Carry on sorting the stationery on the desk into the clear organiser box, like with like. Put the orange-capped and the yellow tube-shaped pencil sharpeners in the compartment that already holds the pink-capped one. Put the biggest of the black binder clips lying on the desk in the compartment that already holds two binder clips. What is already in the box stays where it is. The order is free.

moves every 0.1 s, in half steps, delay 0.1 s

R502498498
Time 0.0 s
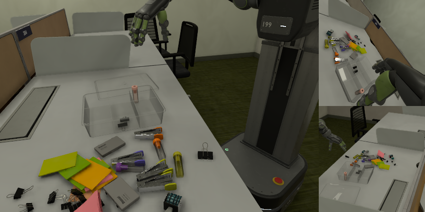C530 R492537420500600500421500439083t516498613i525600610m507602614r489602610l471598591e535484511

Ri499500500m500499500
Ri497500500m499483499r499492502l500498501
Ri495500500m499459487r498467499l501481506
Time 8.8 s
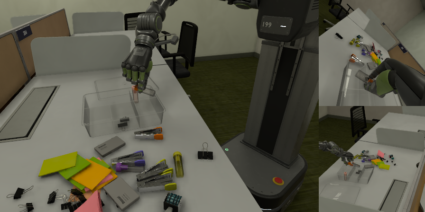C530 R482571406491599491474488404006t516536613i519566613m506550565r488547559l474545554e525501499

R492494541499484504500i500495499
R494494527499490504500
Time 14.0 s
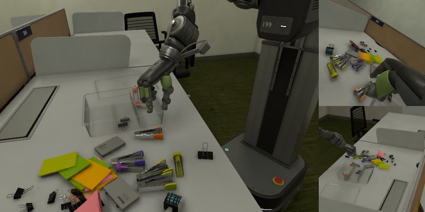C530 R495571372506597475409495459018t516526614i518571613m506550571r488546563l474544558e528491464

R522504445489534494500
R522506445489534494500
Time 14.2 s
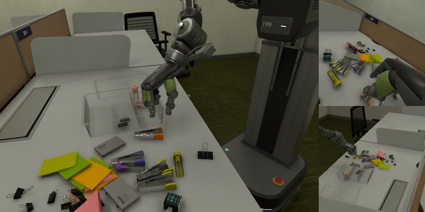C530 R497571366505595471404496471018t516526614i518571613m506550571r488546563l474544558e529492458

R522508449490530497500
R521510453490526497500
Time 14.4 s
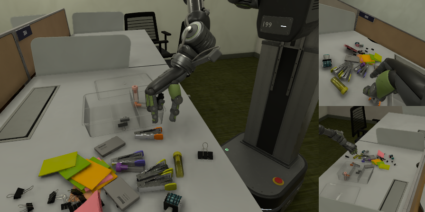C530 R499572360503594467402497483018t516526614i518571613m506550571r488546563l474544558e532495452

R518510460492520497500
R512514469494516499500
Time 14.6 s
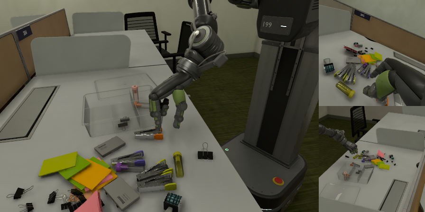C530 R501573355501593464400498491018t516526614i518571613m506550571r488546563l474544558e534497447

R509512483496510499500
hold
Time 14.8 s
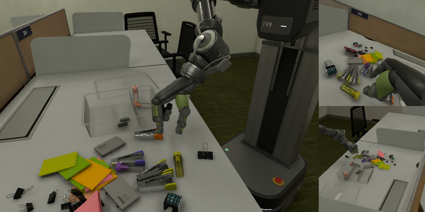C530 R502575353500593462400499497018t516526614i518571613m506550571r488546563l474544558e537500443

R502498500
hold
